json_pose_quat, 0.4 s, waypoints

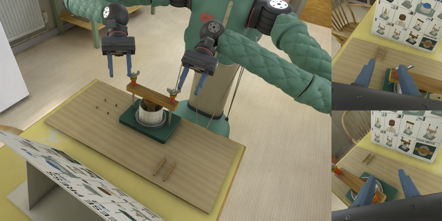R 758 -103 223, 62 54 -57, 65 -76 0, 48. L 693 122 223, 82 7 -57, 9 -100 0, 48. Base. Camera 1281 328 704, -65 -31 -69, -50 86 9
{"right": {"position": [0.758, -0.103, 0.223], "rotation": [0.162, -0.832, -0.308, -0.432], "gripper": 0.048}, "left": {"position": [0.693, 0.122, 0.223], "rotation": [0.019, -0.885, -0.038, -0.463], "gripper": 0.048}, "base": [0.000, 0.000, 0.000]}

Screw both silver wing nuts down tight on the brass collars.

{"right": {"position": [0.753, -0.105, 0.235], "rotation": [0.166, -0.829, -0.316, -0.430], "gripper": 0.057}, "left": {"position": [0.699, 0.120, 0.235], "rotation": [0.026, -0.885, -0.050, -0.462], "gripper": 0.057}}
